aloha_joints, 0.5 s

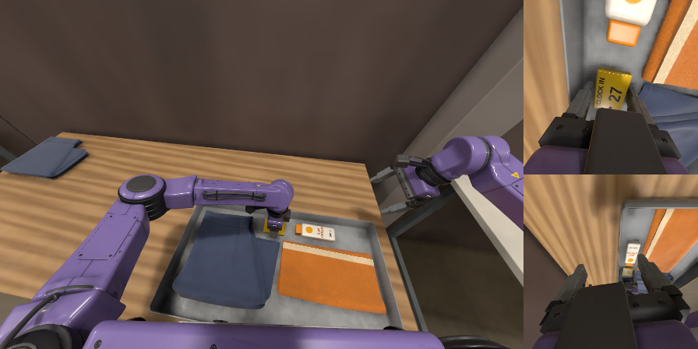R joints 170 94 20 116 74 101 -98, 439 -353 206, 16 34 -93, -98 -1 -17, 94. L joints 80 13 81 96 -72 -96 15, 416 -39 21, 0 0 -100, -99 14 0, 63. Torso joints 732. Base. Camera 128 2 645, 66 2 -75, 3 -100 0
[1.402, 0.232, 1.411, 1.673, -1.254, -1.672, 0.262, 0.67, 2.975, 1.638, 0.353, 2.025, 1.288, 1.767, -1.703, 1.00, 0.732, 0.000, 0.000, 0.000]

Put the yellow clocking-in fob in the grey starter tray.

[1.499, 0.259, 1.454, 1.735, -1.125, -1.748, 0.309, 0.67, 2.975, 1.639, 0.353, 2.026, 1.286, 1.767, -1.703, 1.00, 0.732, 0.000, 0.000, 0.000]
